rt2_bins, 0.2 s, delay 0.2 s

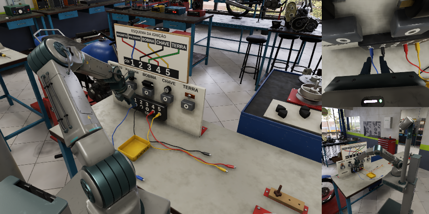R 608 271 110, 43 -11 -89, -24 -97 0, 24. Base. Camera -230 -280 714, 77 35 -54, 41 -91 -1

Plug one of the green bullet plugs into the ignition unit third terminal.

0 112 100 131 138 144 109 193 128 128 128
